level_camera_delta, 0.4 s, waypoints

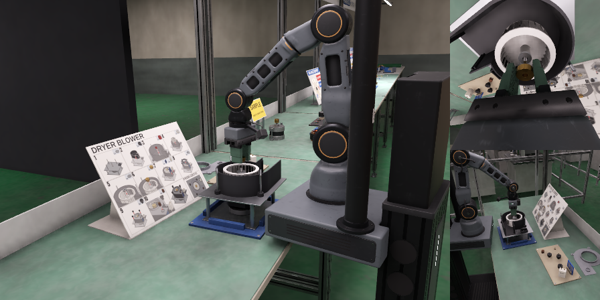R 39 356 1204, 0 100 0, -65 0 -76, 29. Base. Camera 550, -1 26 96, 100 3 0

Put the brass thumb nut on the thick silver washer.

R500504500500500500471 B500500500
